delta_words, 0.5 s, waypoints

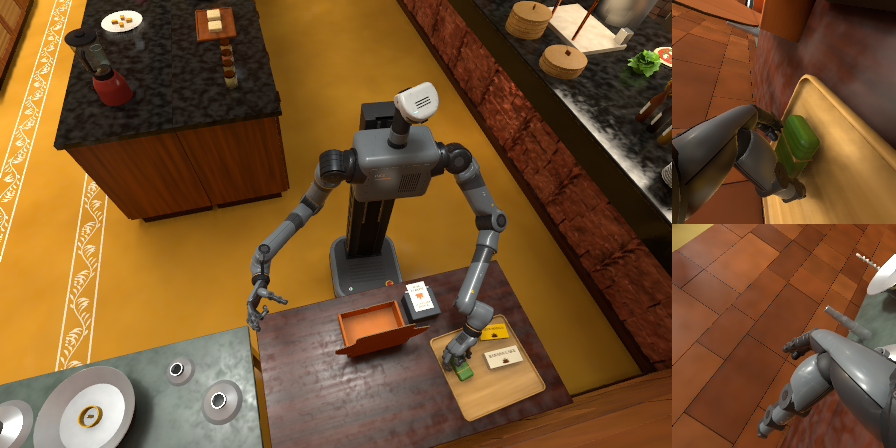R -198 1149 355, 72 -15 -68, -69 -7 -72, 96, tips 17 -13 122, 29 106 123, 6 107 125, -13 40 67. L 488 1391 251, 24 82 -53, 91 0 41, 77, tips 17 0 123, 28 -93 125, 6 -94 125, -13 -40 67. Base. Camera 1419, 1 85 52, 100 -2 0

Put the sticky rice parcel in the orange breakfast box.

R right 0 tipaway 0t500500500r500500500 L right 0 tipaway 0 close 23t500487500i499512500m500512500r500501500 B500500500
